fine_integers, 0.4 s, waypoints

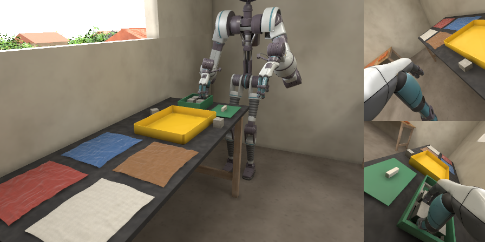R 462 -156 77, -1 -1 -100, 100 8 -1, 45, tips 22 25 153, 30 90 154, 5 91 154. L 723 350 214, 0 0 -100, -100 0 0, 119, tips 21 13 152, 30 -130 154, 6 -130 154. Base. Camera 2142 700 565, -79 -50 -35, -53 85 -3
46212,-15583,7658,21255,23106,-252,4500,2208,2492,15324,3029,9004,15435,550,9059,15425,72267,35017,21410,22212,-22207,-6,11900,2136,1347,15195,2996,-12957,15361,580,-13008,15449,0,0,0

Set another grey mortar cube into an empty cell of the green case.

46212,-15583,7458,21255,23102,-253,3051,2348,4077,15027,3008,8049,15244,558,8543,15299,72261,35012,21415,22212,-22203,-8,11900,2134,1347,15195,2996,-12955,15362,580,-13006,15449,20,40,0
